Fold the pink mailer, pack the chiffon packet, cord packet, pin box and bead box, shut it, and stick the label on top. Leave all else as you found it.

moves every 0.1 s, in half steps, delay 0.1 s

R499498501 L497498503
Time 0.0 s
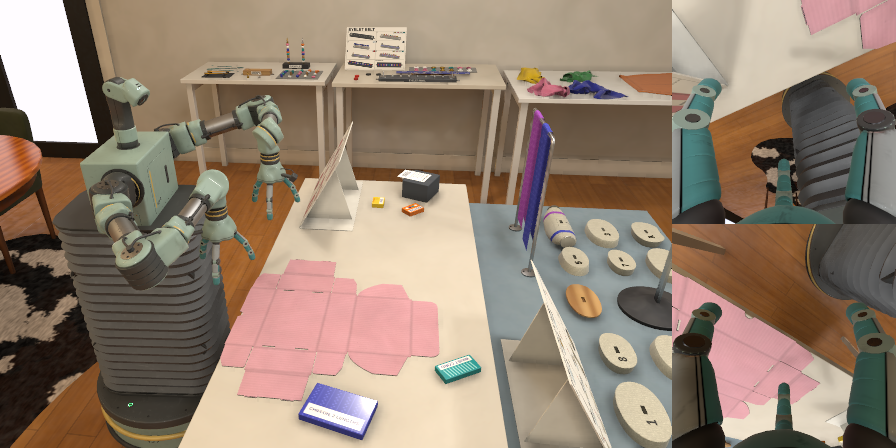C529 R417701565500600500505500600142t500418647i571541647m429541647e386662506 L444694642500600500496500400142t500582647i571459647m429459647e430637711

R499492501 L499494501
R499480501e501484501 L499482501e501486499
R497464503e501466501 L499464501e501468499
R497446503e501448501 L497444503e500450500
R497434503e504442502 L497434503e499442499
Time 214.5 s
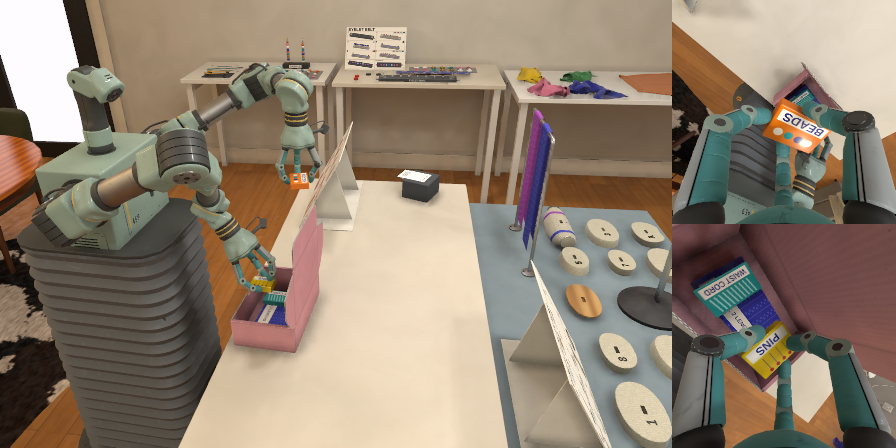C529 R450698535552585489524474407034t500467646i510506641m474516646e424596494 L471646589500600500592500461045t500532647i518485644m469481647e439597651

R497610497
R497590500e530584518
R497564500t501508498m507492497
R496534498t500503499m502497499 Li500501500
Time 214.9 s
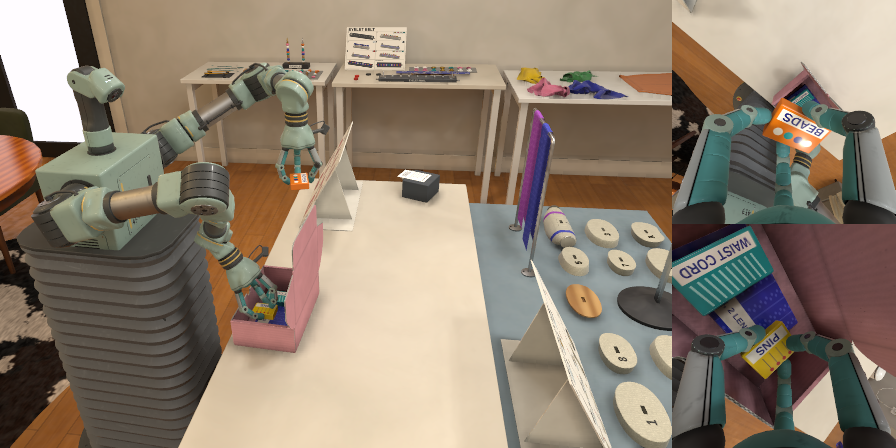C529 R450717534552585489524474407034t500467646i510506641m474516646e431613497 L471646589500600500592500461045t500532647i518485644m469481647e439597651

Rt500499500i501500500m499500500
Rt500498500i502501500m498500500
Rt500497500i503502500m497501500 Li497505498m511512495
Rt500496500i504503501m497501500
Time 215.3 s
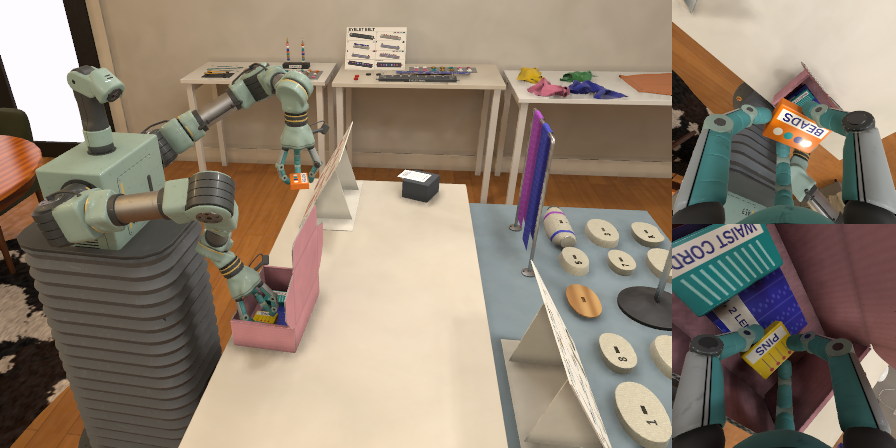C529 R450722534552585489524474407037t500465646i511506641m472517647e432617498 L471646589500600500592500461045t500532647i519486644m469481647e439597651

Rt500492500i518511504m493503500 Li501502500m511514496
Rt500495500i519511504m495502500
Rt500499500i516509503
Ri509505502 Li499500500
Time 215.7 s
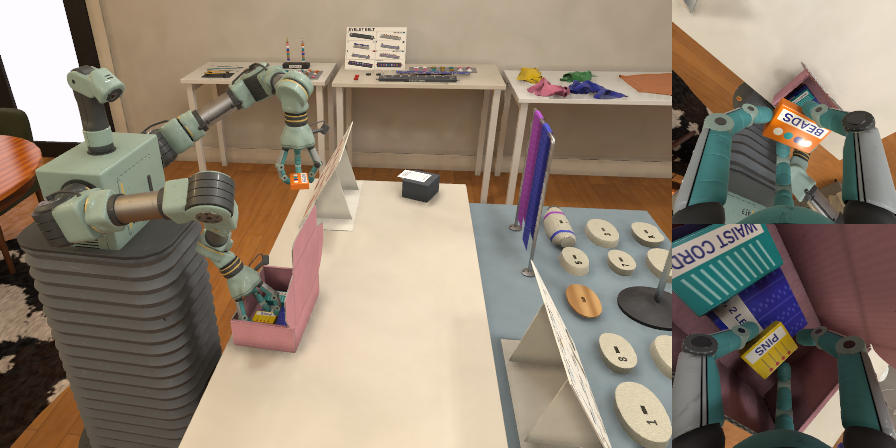C529 R450722534552585489524474407057t500458646i525515645m466519647e432617498 L471646589500600500592500461045t500532647i519488644m469481647e439597651

Ri505503501
hold
hold
R497474500 Li498499499
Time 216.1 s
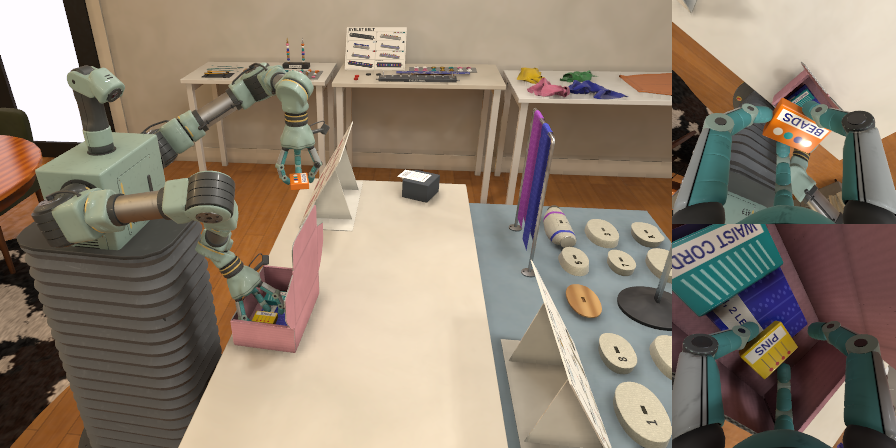C529 R450722534552585489524474407064t500460646i534520646m466520647e432617498 L471646589500600500592500461045t500532647i519487644m469481647e439597651

R497446500t500504500i497498500m503498500
R497408500t500503499m504498499
R499390499504504502500t500506499i492495498m508495498
R496392496511512509500t500501500i499499500m502499500
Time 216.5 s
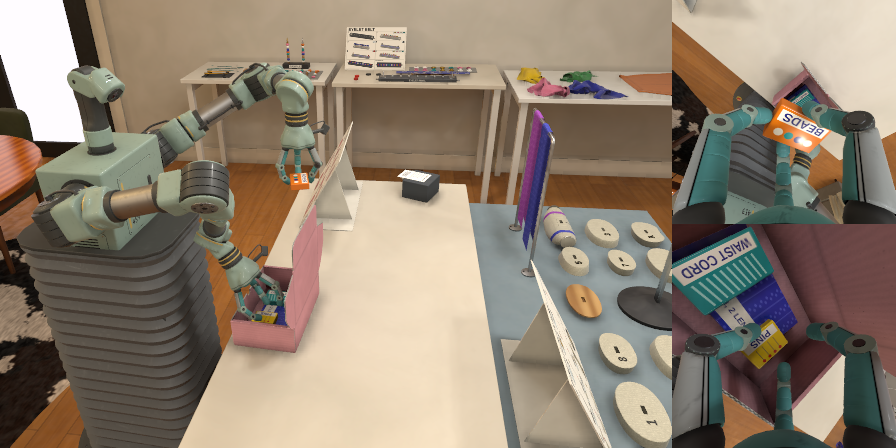C529 R450712534552585489524474407057t500463646i532518646m469518646e430611497 L471646589500600500592500461045t500532647i518486644m469481647e439597651

R492406494520522517500t500505500i495497499m505497499
R485418489527528521500t500499501i502502501m497502501e449446417
R479420486532530523500
R475420482532530523500i503502501m497502501
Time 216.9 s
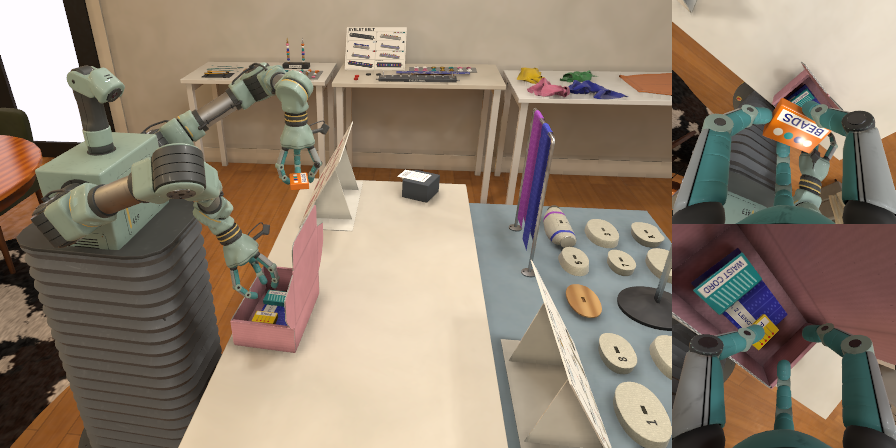C529 R449696533543590494514486402052t500465646i529517646m471517646e422597486 L471646589500600500592500461045t500532647i518486644m469481647e439597651

R470418479532532523500 L492502497
R467420476530532524500 L467524484500504500500
R463422474530532524500 L441552468500508500500i499499500m511514495
R463428471530530524500 L421576452500512500500
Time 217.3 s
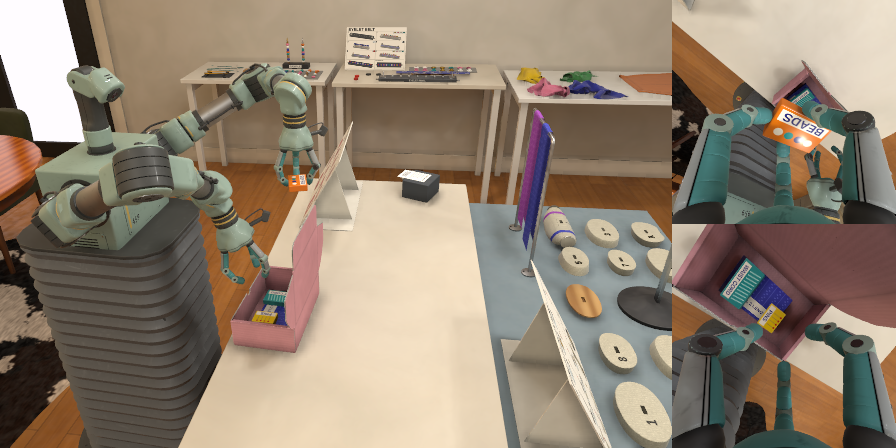C529 R443683530530595504496505400056t500464647i531518647m469518647e412591471 L469649588500600500592500460045t500532647i518486644m469481647e439597651

R463434469530530524500 L419586444500514500500
R465440467530530524500 L426588437500514500500
R468448467529532523500 L432588432500516500500
R472456466529532523500 L441588426500516500500
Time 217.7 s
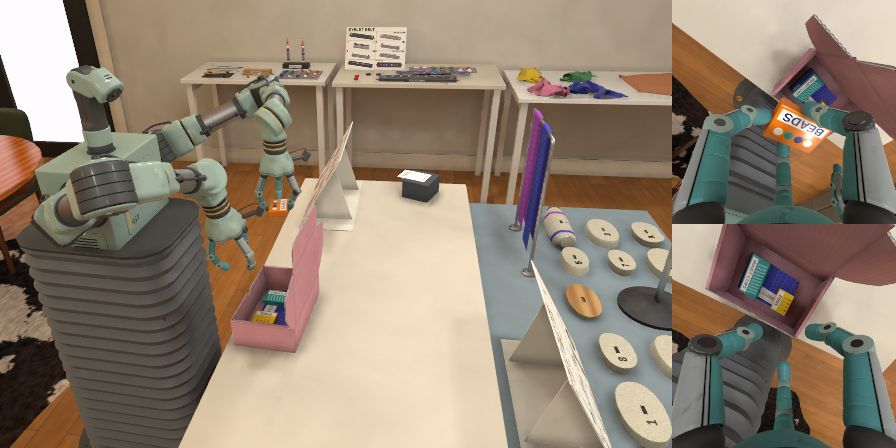C529 R437672525518597517477521405056t500464647i531518647m469518647e400592456 L456663578500600500588500453045t500532647i518485644m469481647e444605648

R477466466529532523500 L448590423499516501500
R486476461530530524500 L457590417499514501500
R493486457530530524500 L466588415499514501500
R509492451530530524500 L479582408499514499500
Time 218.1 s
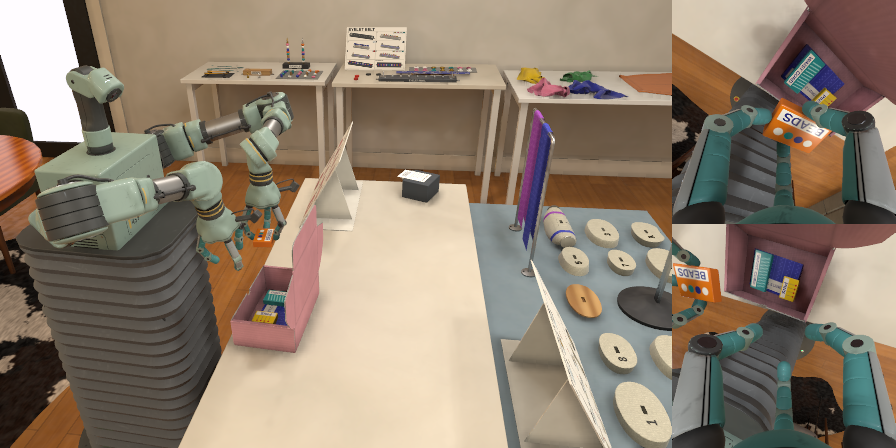C529 R434666519509595531456532416056t500464647i531518647m469518647e391597445 L448679565499600501584501445045t500532647i518485644m469481647e450614636

R524494443529530523500e468546459 L492576402499516499500
R543494437529532523500 L505572395499514499500
R558494433529532523500 L515570397499514499500
R575496428529532523500 L515580421500512500500
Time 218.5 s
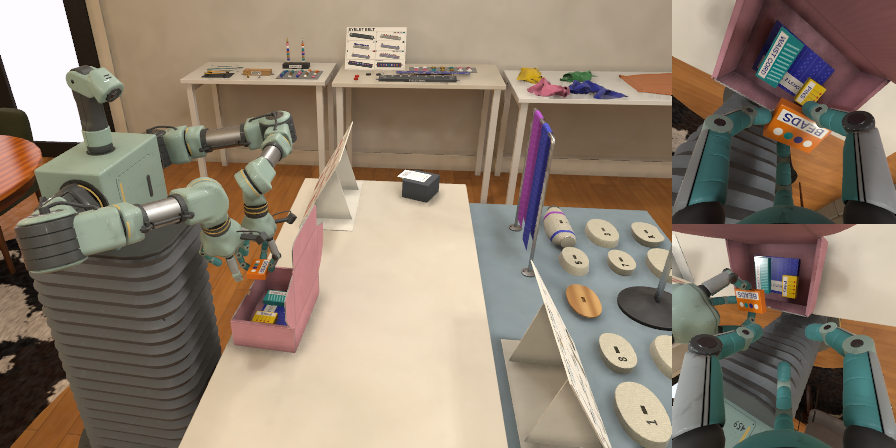C529 R439665509504589546437538432056t500464647i531518647m469518647e384605436 L447693547500600501579500438045t500532647i518485644m469481647e454623619

R590496426529530523500 L512592448499510499500
R601496424529530523500 L505604479
R607496424527530521500 L502604496
R610496424526528520500 L498584504
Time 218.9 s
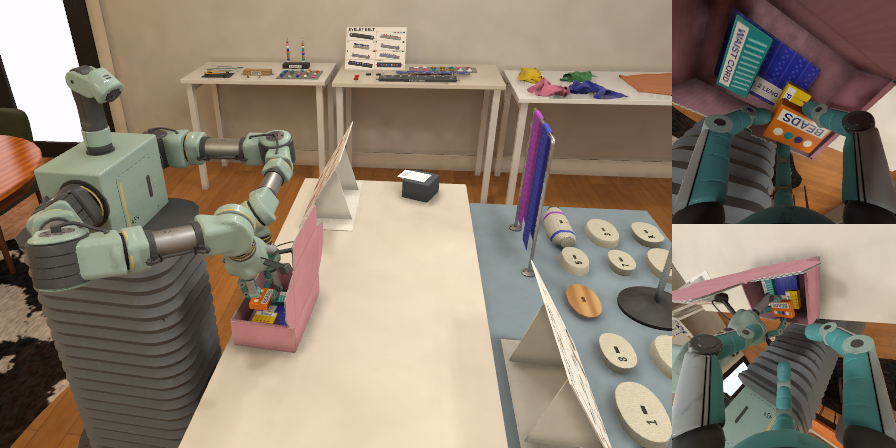C529 R454665497501580560421538452056t500464647i531518647m469518647e387612435 L449709538500600501575501434045t500532647i518485644m469481647e454633607

R605498428523526517500 L498560504t500491497m509509496
R573498450516518512500 L497532503t500497499m503504499
R537498475 Lt500501500i501500500m499500500
Lt500502500i502499500m498500500
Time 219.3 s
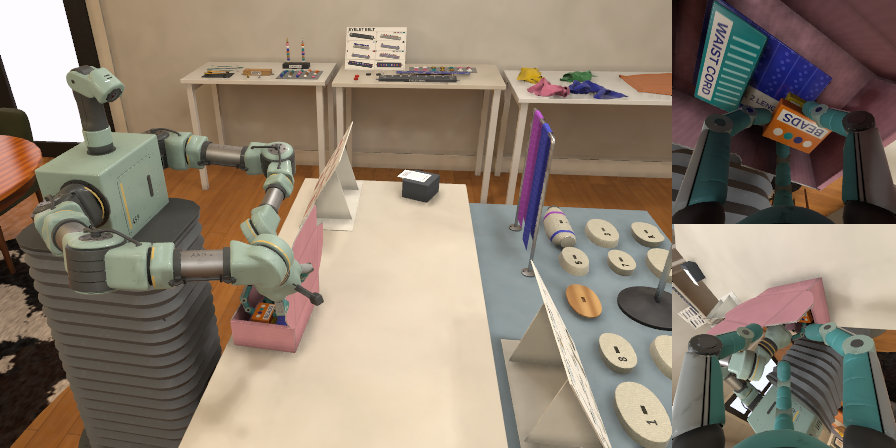C529 R471665486502571570412534468056t500464647i531518647m469518647e397618440 L449720538500600500575500434046t500533647i518485644m468480647e454642606

R497496503 Lt500503500i504498500m497499500
Lt500504500i504497500m497499500
Lt500509500i514494502m492496500
Lt500507500i514495502m495498500
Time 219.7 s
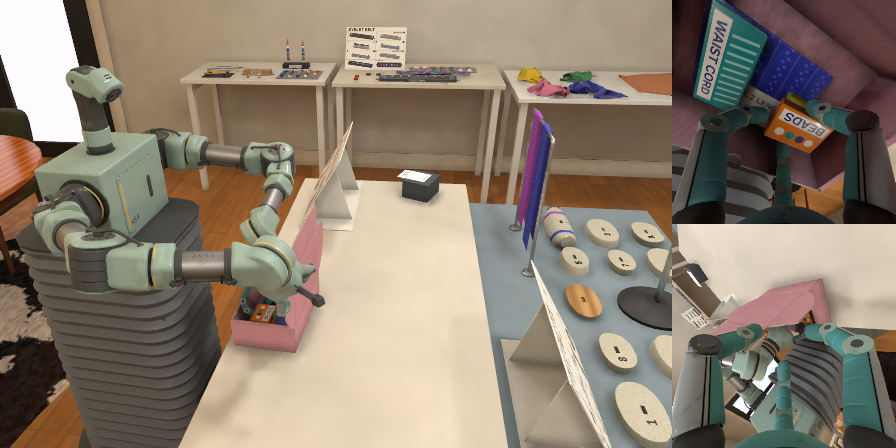C529 R471665485503571570412535468056t500464647i531518647m469518647e398618441 L449720538500600500575500434055t500537647i522483644m465479647e454642606

Li512496502m499500500
hold
Li503499501
hold
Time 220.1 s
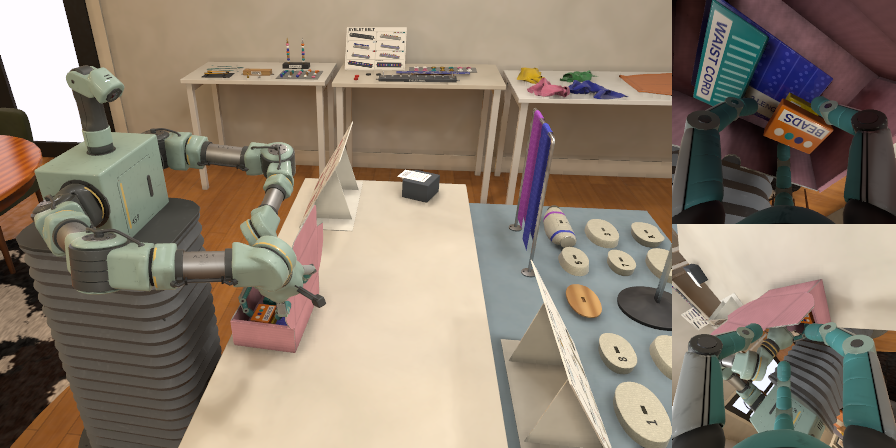C529 R471665485503571570412534468056t500464647i531518647m469518647e398618441 L449720538500600500575500434070t500543647i536478646m462478647e454642606

Li501500500
hold
hold
Li501500500
hold
R500496506 L498496504
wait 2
L498498504
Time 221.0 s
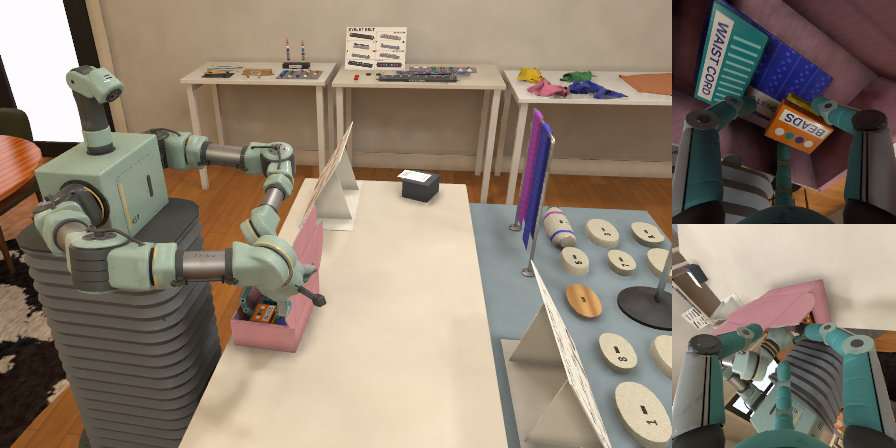C529 R471665485503571570412535468056t500464647i531518647m469518647e399618441 L449720538500600500575500434071t500543647i537478647m463478647e454642606

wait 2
L497476503
L497448503t500495500i497502500m504503500
L499410501497502500500i496503500
L497386506494502503500t500494500i496503500m504503500
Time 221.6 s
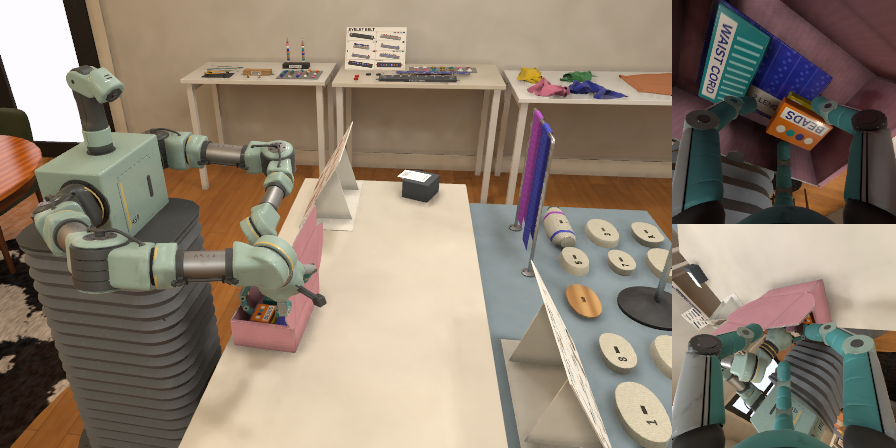C529 R472665486503571570412534468056t500464647i531518647m469518647e399618441 L449717539500600500575500434069t500542647i537479647m463478647e454640607

L491370517486504505500t500499500i499501500m501501500
L483368532478504509500t500495499i495503499m506503499
L477374548473504509500t500498500i498501500m502501500
L470380560473506509500t500496499i495502499m505503499
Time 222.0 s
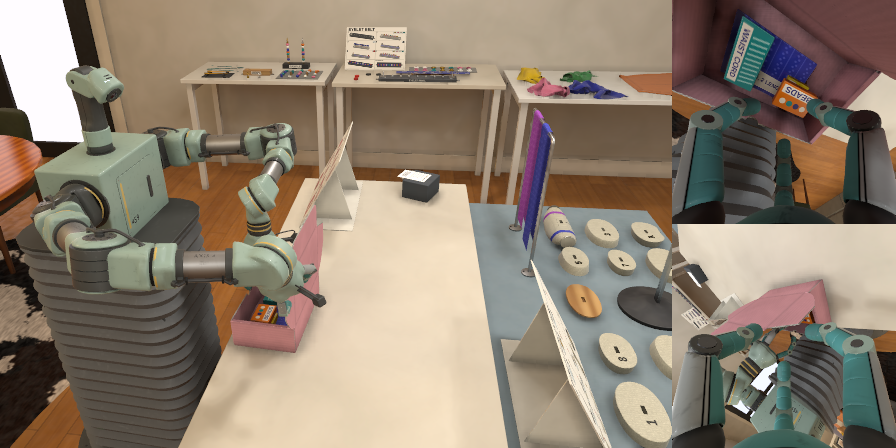C529 R471665485503571570412535468056t500464647i531518647m469518647e399618441 L448697540498600494574497433059t500537647i533481646m467481647e454628614

L467386571474506507500t500501500i500500501m499500500
L465392578476506509500
L466398588473506509500i501499500
R497498503 L471410596471506510500m499499500
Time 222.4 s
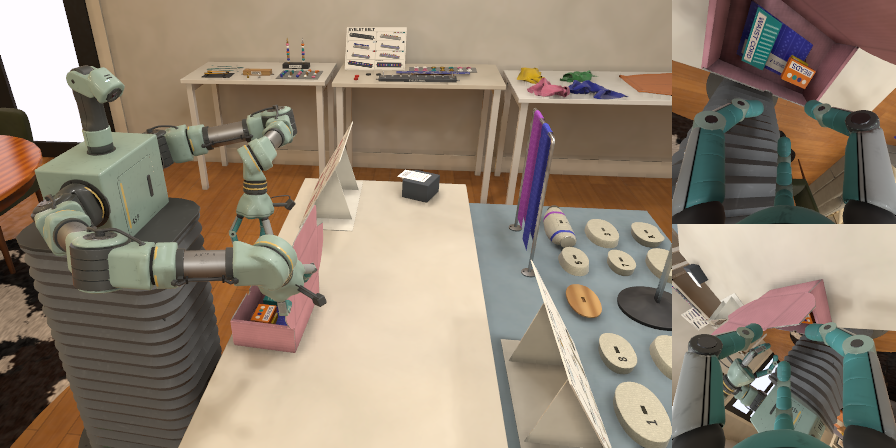C529 R471665486503571570412535468056t500464647i531518647m469518647e399618441 L443677551494597478572489432055t500535646i531482647m469483646e453622634

L489432607467506511500
L513458612464506511500
L547482608465506513500
L578494597468506510500
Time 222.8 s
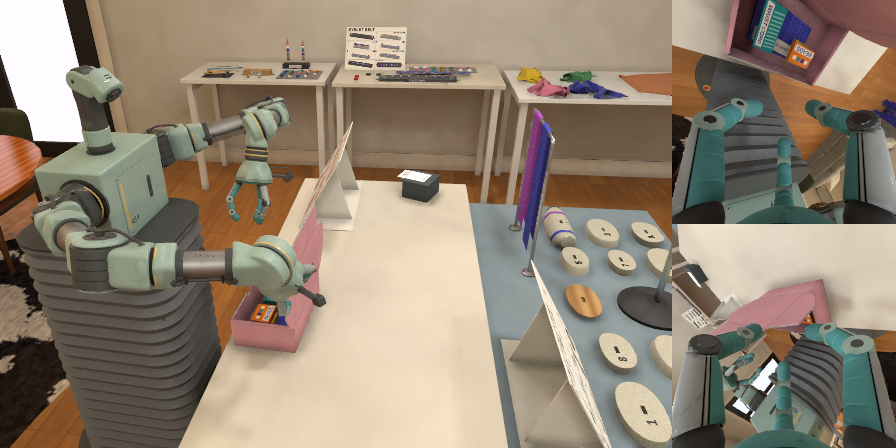C529 R471665486503571570412535468056t500464647i531518647m469518647e399618441 L440664567487591460571480432056t500536646i531482646m468482646e445624659

L603500580476506509500
L616502565478506506500
L621502555481504506500
L624502550483504505500
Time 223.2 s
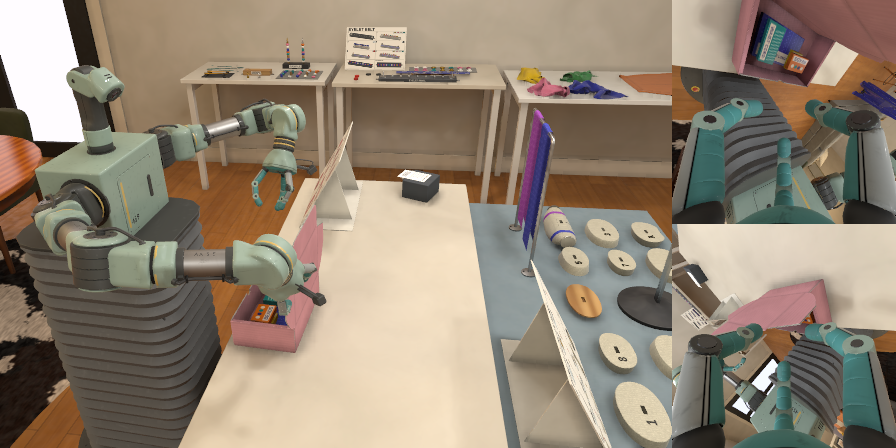C529 R471665486503571570412534468056t500464647i531518647m469518647e399618441 L455663582481582446570473433056t500536646i531482646m468482646e436632674

L625502545484504504500
L626502540486504502500
L629504537486502502500
L620502534486502502500
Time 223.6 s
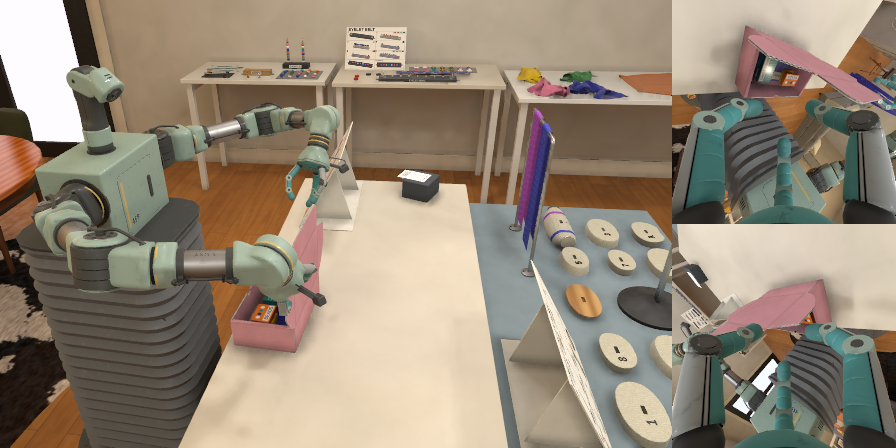C529 R472665486503571570412534468056t500464647i531518647m469518647e399618441 L477664590477576439569469435056t500536646i531482646m468482646e438634671

L584502524
L541498512
L508498503
hold
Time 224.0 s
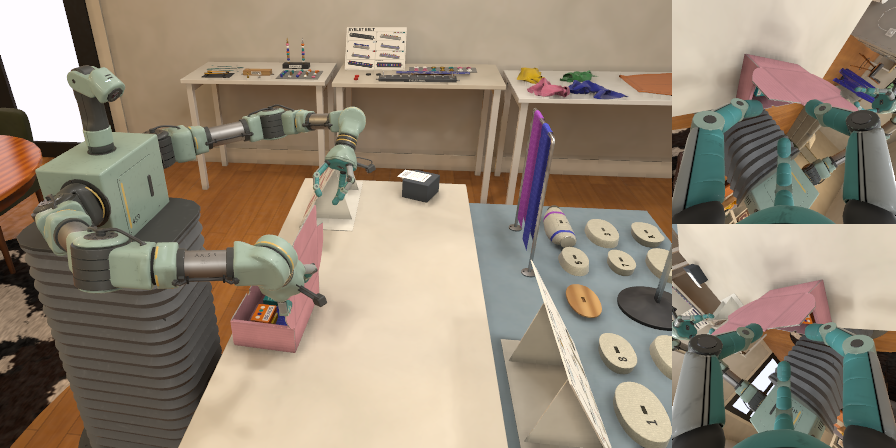C529 R472665486503571570412534468056t500464647i531518647m469518647e399618441 L493665594475571434569466436056t500536646i531482646m468482646e444633662

hold
R500524527501498499500e515508511 L490524474
R505552553 L482552451500498500500
R508574574501496499500 L475574431501498501500
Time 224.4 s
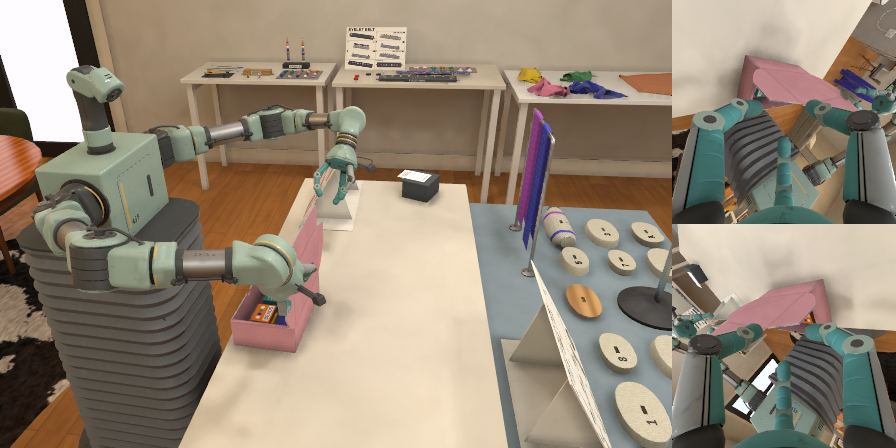C529 R471665486503571570412535468056t500464647i531518647m469518647e399618441 L493665594476571434569465436056t500536646i531482646m468482646e444633662

R508574577 L473574432
R504566572500498497500 L475566437
R498558564501502499500 L474558445500496500500
R497538544500514503500 L481538461501486504500
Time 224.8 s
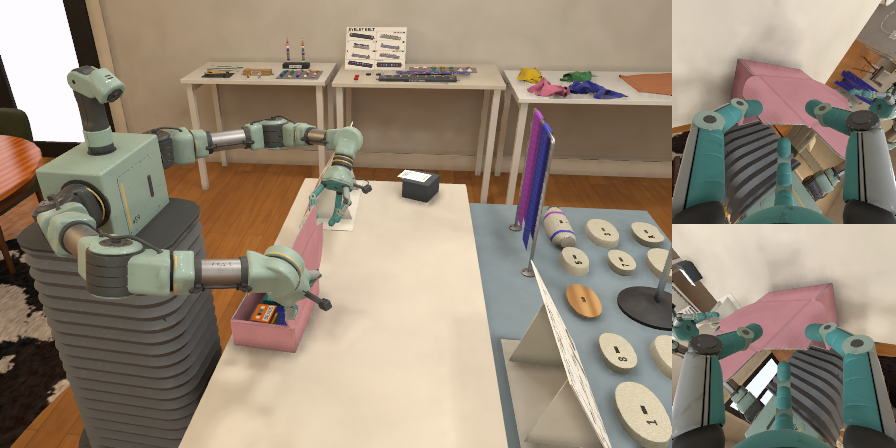C529 R473678499502571571413535467056t500464647i531518647m469518647e403624443 L490678582475572435570466437056t500536646i531482646m468482646e445641660

R495520521501528510500 L488520481502472509500
R497502503501540513500 L496504498505462512500
R496496496499544514500 L497498506506458513500
R496496496499546514500 L497496506505456514500
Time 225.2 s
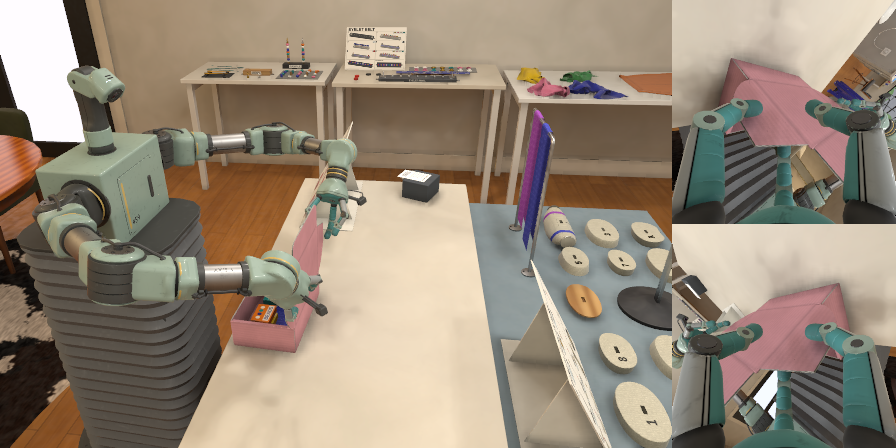C529 R473683504508571570408532478056t500464647i531518647m469518647e402626442 L488683577481572433578470445056t500536646i531482646m468482646e444646662

R494496497499546514500 L496496504504454513500
R490498498501546513500 L491498505504454510500
R486496502499546511500e475474488 L486498505504454510500
R479498503501546510500e475464490 L480498505504454510500
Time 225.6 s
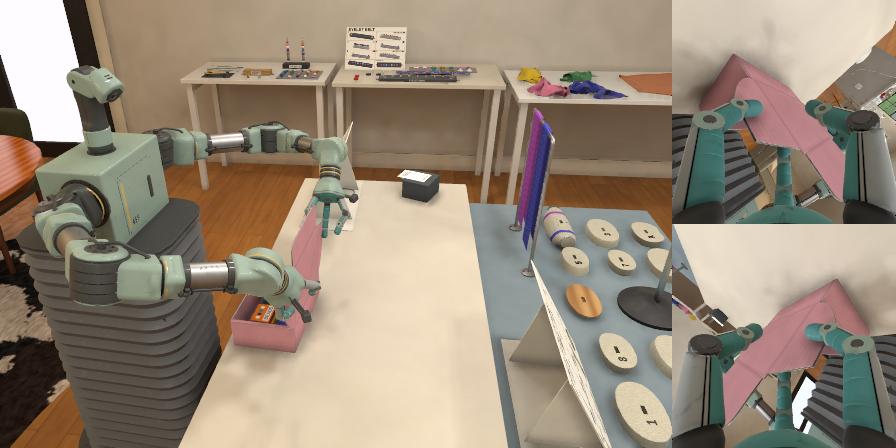C529 R473683503520572566403524504056t500464647i531518647m469519647e397623439 L488683578493573432592478467057t500536646i531482646m469482646e441647667

R476498506499546511500e476456495 L477498505504454510500
R473498506501548513500e480456499 L474498504504454510500m500501500
R474498507501548513500m499498500e484462501 L474498504504452510500m500502500
R477498507502548511500i498503500e486464502 L474498502501452510500i498498501
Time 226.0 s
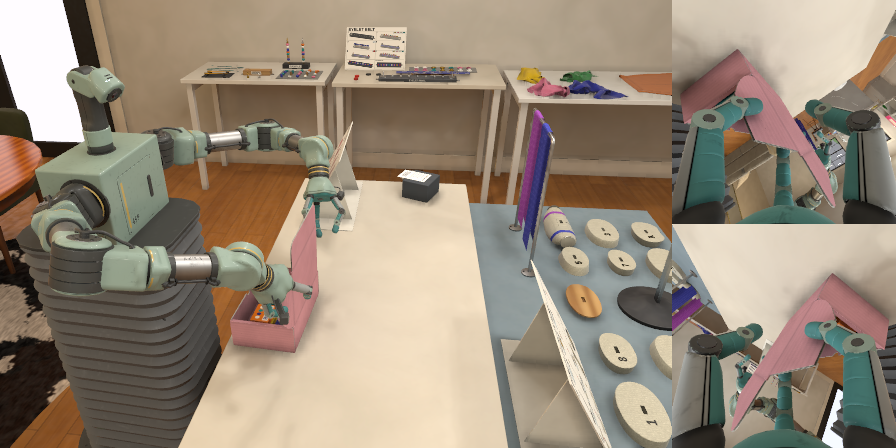C529 R470683503533574559406518530057t500464647i533516647m469519647e392616437 L485683579508575434598483492057t500536646i533484646m469480646e437647673

R478498509502548511500e493472504 L477498502501452510500
R480500510504548510500i497503500m499498500e497470508 L477500499499454511500i497497500m501503500
R480500513504548510500i497504500e501480507 L478500496499452511500i496497500
R479500516505548509500e504496504 L476500492498452510500
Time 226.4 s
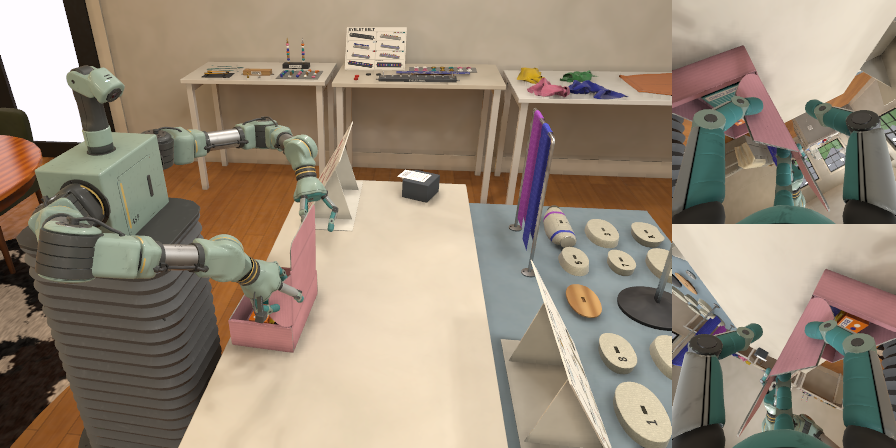C529 R467684504543576549417512554057t500464647i533517647m469518647e389610437 L482684580521576438597489519057t500536646i533484647m469481646e434646677

R481500518507548510500i497503500e504520496 L476498489498452510500i497497500
R484498518508548509500e507534493 L479498489495452510500i497497500
R488498516507548507500i497503499m501501500 L482498489495454510500i497497500
R492498512505540506500 L488498492497464508500
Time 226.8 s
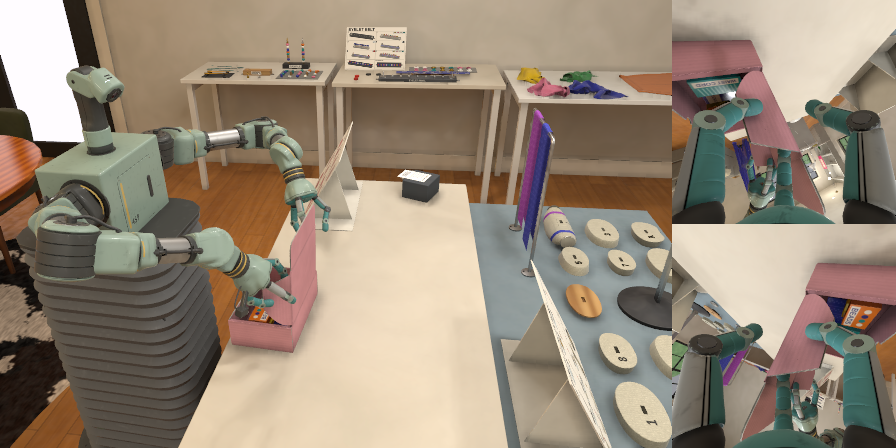C529 R464684507551577539434506575056t500464647i532518647m468517647e389611437 L479684578533577445589494545056t500536646i532482647m469483647e434646676

R495498510504528504500
R500496500500504500500 L501498501500504500500
R505496493497478497500e492512491 L508498506502526496500
R509496486495462494500i497502500e486510488 L515496511503540492500i497498499m500500501
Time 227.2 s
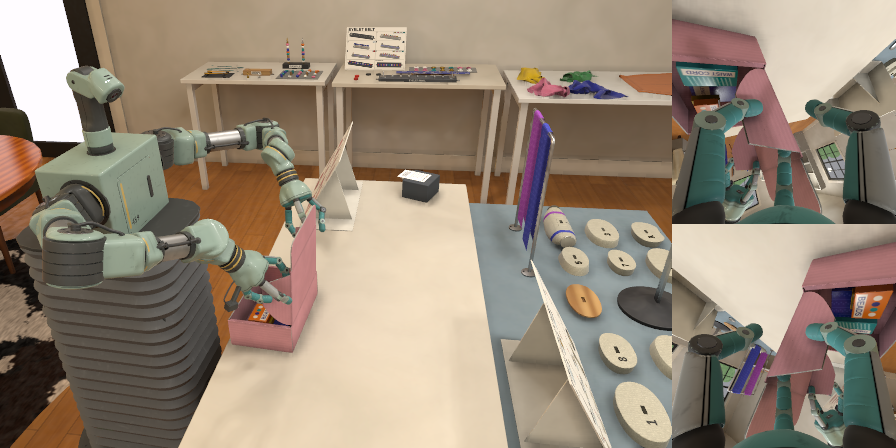C529 R463684508555577531448502585057t500464647i532518646m469518647e390614437 L478684578538577449582498558056t500536646i531482647m469483647e435646675

R512496484495454494500e488508490 L518496511503546492500m500499500
R515496484495454491500e496504496 L518496508503546492500
R515496487495454491500 L517496506502546490500i499499500
R512496492493454490500i498500500 L514496503502546490500i500499500
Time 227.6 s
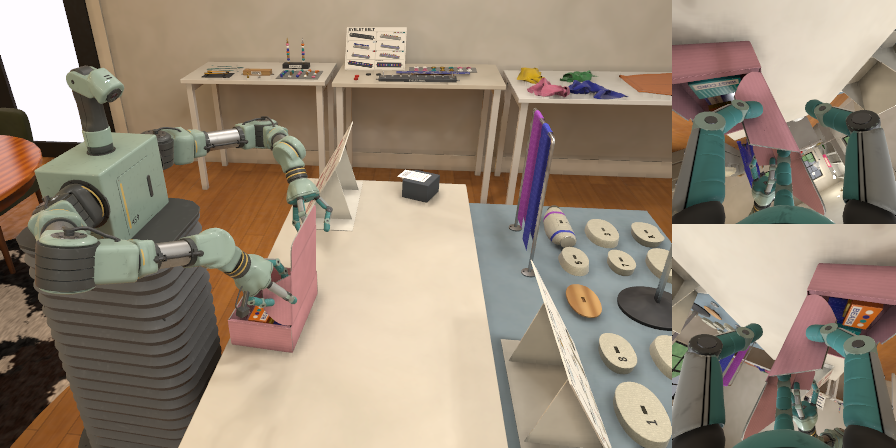C529 R465684505549577541429507570056t500464647i530520646m469518647e388615435 L480684579528577442593493536056t500536646i529481646m469481647e434646676

R510496496492452491500 L510496502502546487500
R507496499492452491500i500499501 L509496498502546487500i501500500m501501500
R508498500493452490500 L509496498502546487500
R507498502493454490500i501499500 L507498496502546487500i502501500
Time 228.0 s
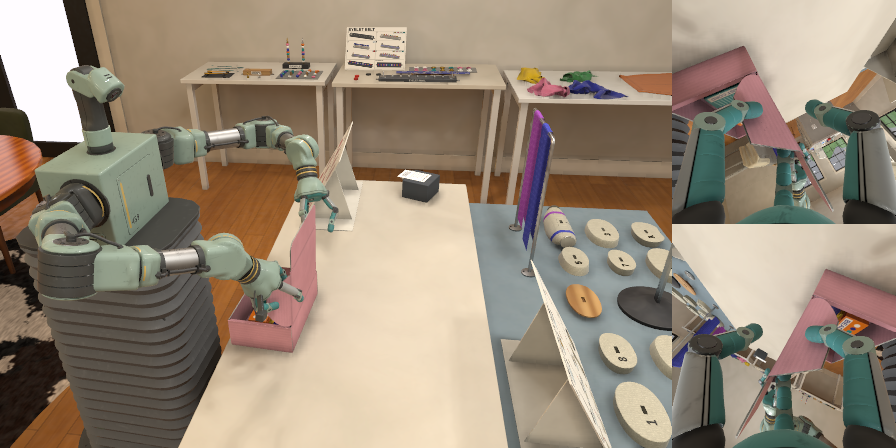C529 R467684504540576551413513548056t500464647i529520647m469519647e389618435 L482684579516576437599486509056t500536646i529480646m469482647e435645675

R507496499492454488500i501499500 L506496497502544487500
R502490496493458490500 L503490503503540489500i501501500
R496480487495462491500i501499500 L502480514502536490500m499500500
R487460474497476494500 L500460530502524493500
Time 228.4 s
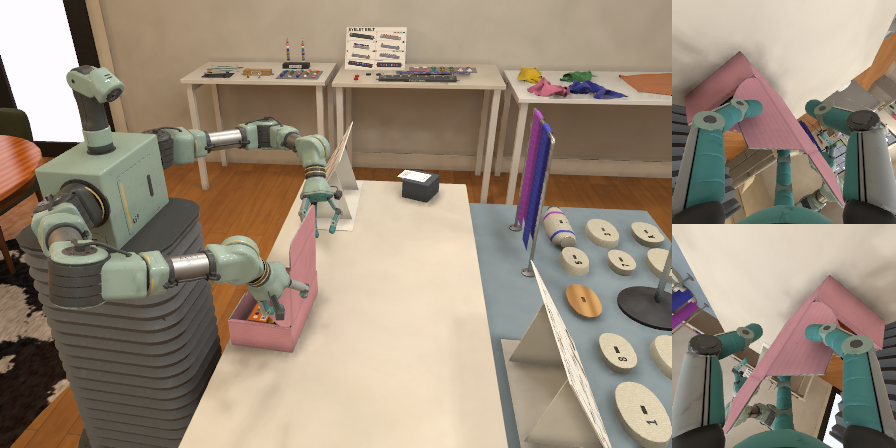C529 R469683504530577557405520523056t500464647i530518647m469518647e391622435 L484683579505576436597480483056t500536646i531482646m469482647e437645672

R481446461 L498446542
R482452468 L497452538
R487472482
hold
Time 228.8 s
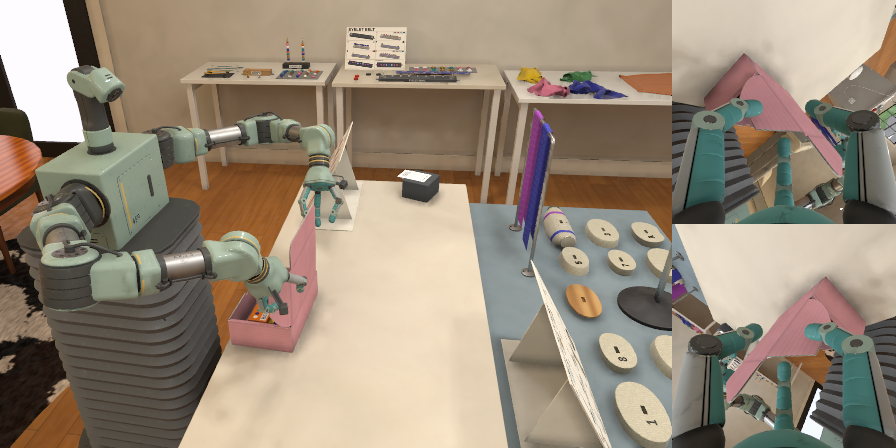C529 R466676499526576559404523513056t500464647i531518647m469518647e388621433 L484676584501577436594477473056t500536646i531482646m469482647e436641674

L500498500
hold
hold
hold
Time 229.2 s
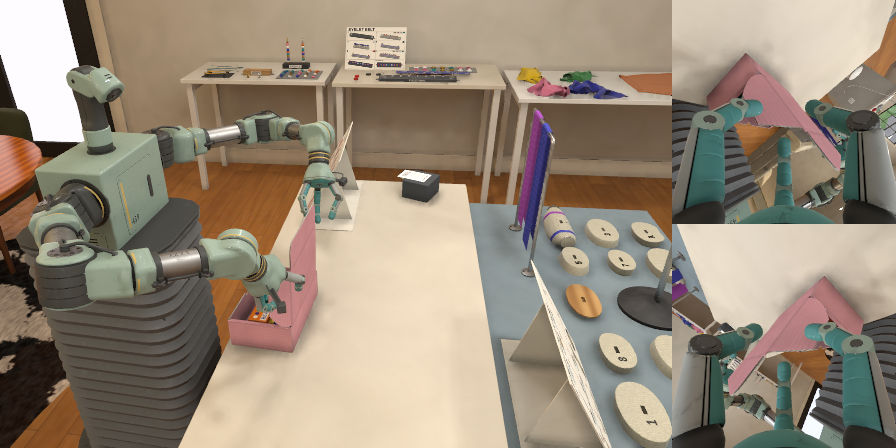C529 R466676499526576559403523513056t500464647i531518647m469518647e387621433 L484676585500577436594477473056t500536646i531482646m469482647e436640675

R496496498
L496496498
R497498497
R497498500
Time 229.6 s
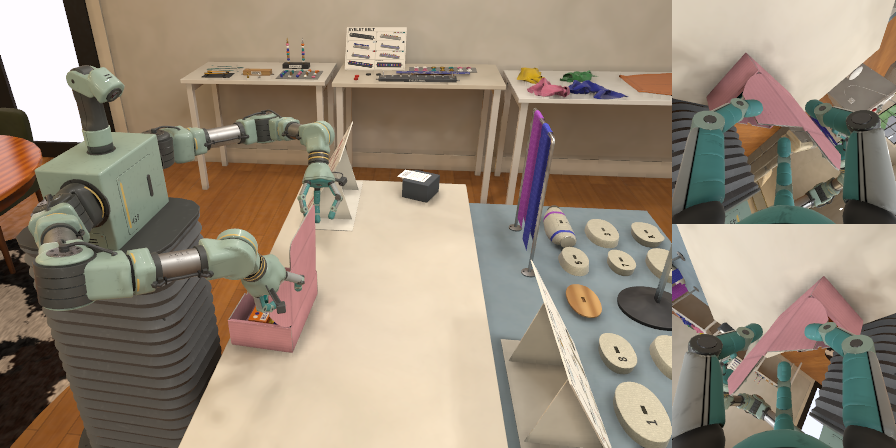C529 R466675498526576559403523513056t500464647i531518647m469518647e387621433 L483675585501577436594477473056t500536646i531482646m469482647e436640675

hold
hold
R500484500504510510500 L500484500499490511500
R506470500506522522500 L506470497502478523500
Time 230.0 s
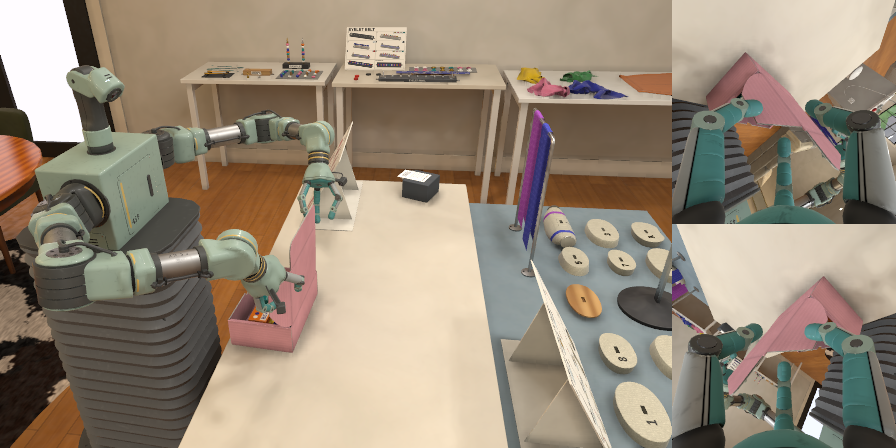C529 R466676498526576559403523513056t500464647i531518647m469518647e387621433 L483675585501577436594477473056t500536646i531482646m469482647e436640674

R508460500509532530500 L510460496503468533500
R510460502511534533500 L510460493504466534500
R508464503511534533500 L509464492503466536500
R508466503513534532500 L506466489503466536500
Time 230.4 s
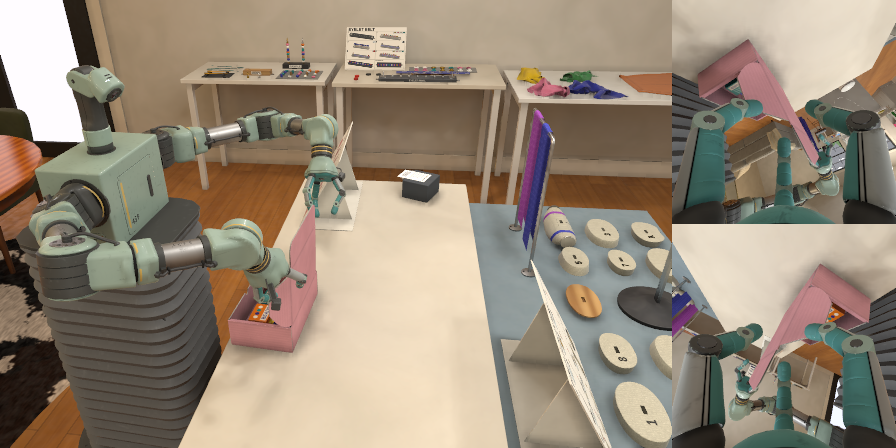C529 R467670498523578559405505530056t500464647i531518647m469518647e389617435 L485670584498577437599495490056t500536646i531482646m469482647e438637672

R507470505511534533500 L505470487503466536500
R507474505513534532500 L503474489504466534500
R505476509511534533500e520480519 L502478487504468534500
R505482509511534530500e519482518 L501482486504468534500
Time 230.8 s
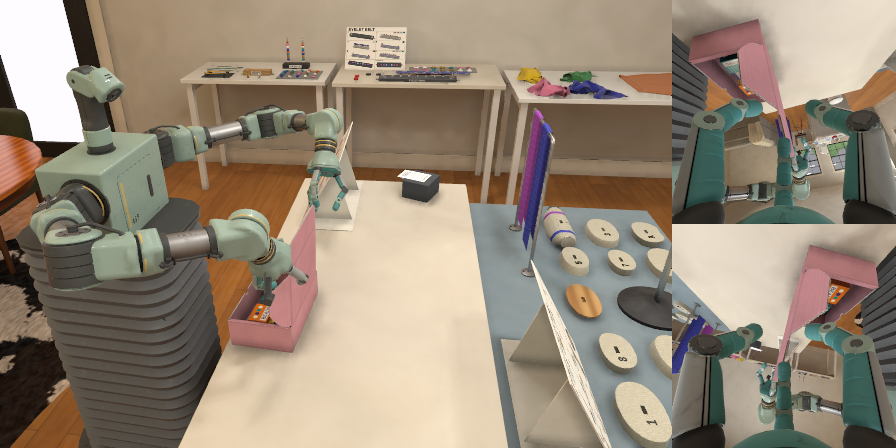C529 R469665499520577560414485548056t500464647i531518647m469518647e391614437 L486665582494578437598516510056t500536646i531482646m469482647e441634668

R504488516511532530500 L497486479501470534500
R505492523513528529500 L493492469500472530500
R509500549513520520500 L487500447496482522500
R514504571511510512500 L482506427494490514500
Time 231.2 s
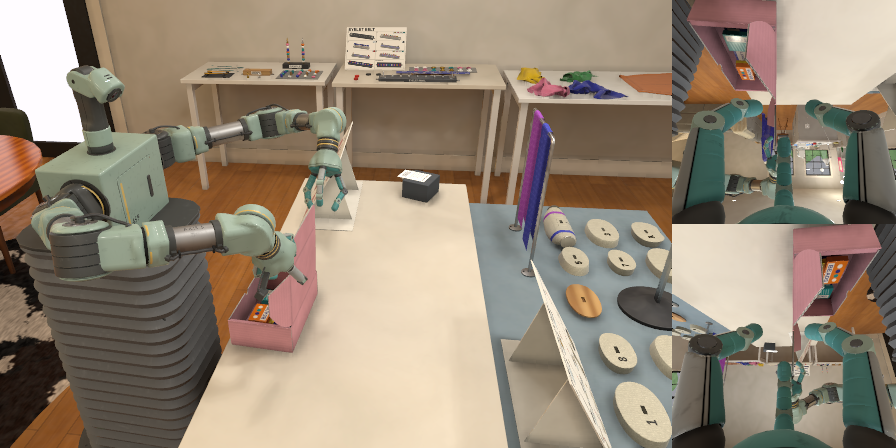C529 R470663502517577562429466561056t500464647i531518647m469518647e393611439 L486663578490577437590534527056t500536646i531482646m469482647e443633665

R515508584510502502500 L480508418491500505500
R515506579509496495500 L481506425490506498500
R510504556505486485500 L487502450488516487500
R507498531501476475500 L493498471488524475500
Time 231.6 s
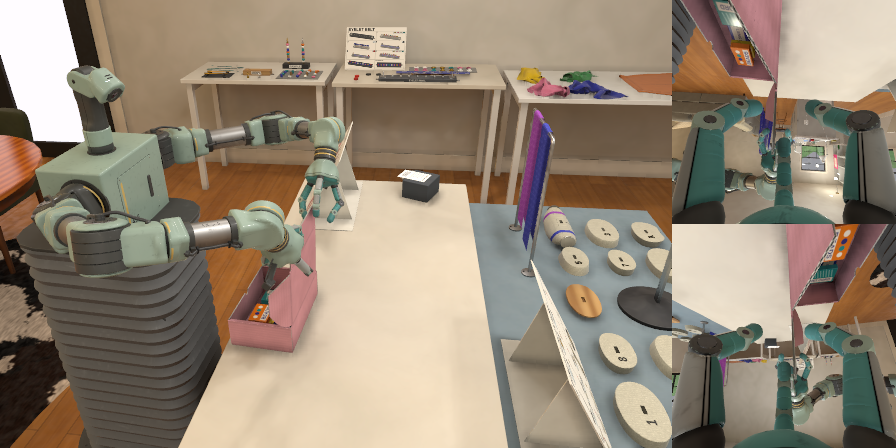C529 R473665515517573566430461560056t500464647i531518647m469518647e400613444 L484665565488573433589538526056t500536646i531482646m469482647e446636658

R502496514497470467500 L495496488487530468500
R500494506496468463500 L497496494489530464500
R496496504495472459500 L493496498488526463500
R491498505493476457500 L489498499489522458500
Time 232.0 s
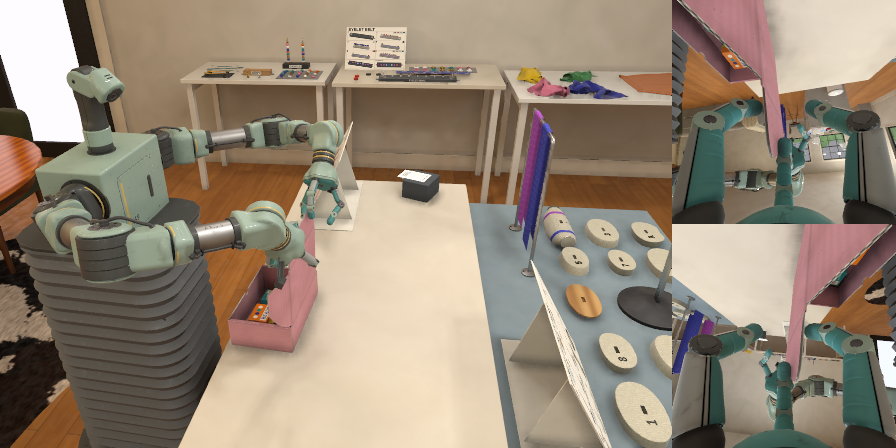C529 R474665518519571568415477547056t500464647i531518647m469518647e401615444 L483665562489571430597523508056t500536646i531482646m469482647e447638657

R483498508492480456500 L480498502488520457500e486510529
R477498507492482456500 L477500505489520456500m501499500
R474500507492482456500 L474500504488520457500
R474500507492480456500 L474500504489520456500
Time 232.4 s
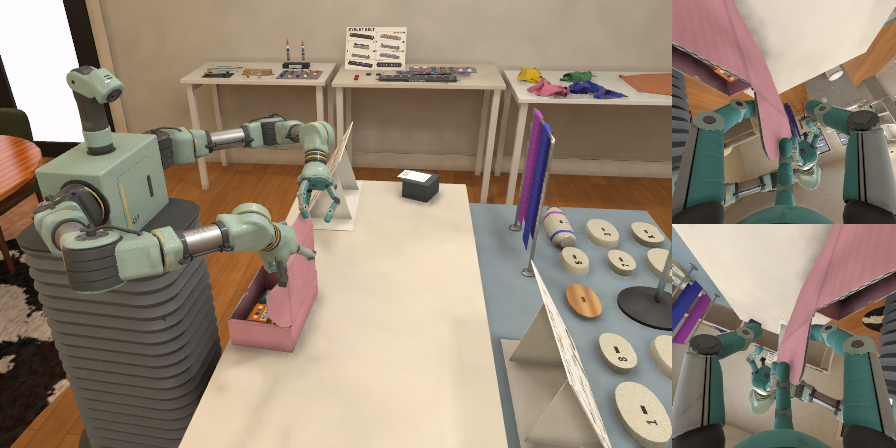C529 R472664519528567568407501537057t500464647i531520647m468517647e397618440 L481664562498567426600498495057t500536646i531480646m467484647e444640662

R476502509492480456500e474510480 L474502504488520457500i501503500
R477502507491480454500i501496499m503502500e474510480 L476502503489518456500i501504500m504496499
R477504507488482454500i501495499m503503500 L476504503492518456500i501505500
R480504508485484457500i501494500m504503500 L479504503495514456500m505495499
